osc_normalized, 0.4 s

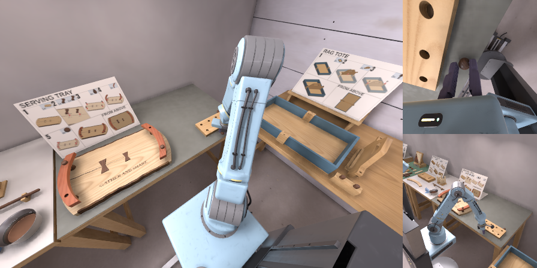R 365 -291 27, 13 -17 -98, -81 -59 0, 22. Base. Camera 4 139 616, 54 -39 -75, -58 -81 0

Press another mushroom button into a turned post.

[0.000, 0.000, 0.000, 0.000, 0.000, 0.000, 1.00, 0.000, 0.000, 0.000]
